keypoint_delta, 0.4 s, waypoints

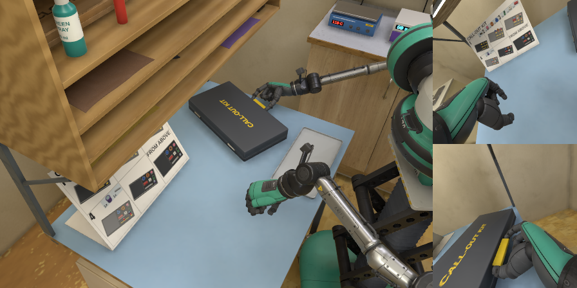R 174 982 1203, -71 49 -51, -59 0 81, 46, tips 15 4 124, 15 86 125, 7 45 63, -10 42 56, -22 42 51. L 119 855 602, 0 100 0, 97 0 -25, 20, tips 15 -22 125, 15 -72 126, 6 -43 74, -10 -40 66, -22 -39 59. Base. Camera 1846, 0 71 70, 100 0 0

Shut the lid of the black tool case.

R505497504504501493495501506t500494500i500508500m500499503r500498502l500499501 L500500500496500501504499499t500501499i499500500m500500500r500500500l500500500 B500500500
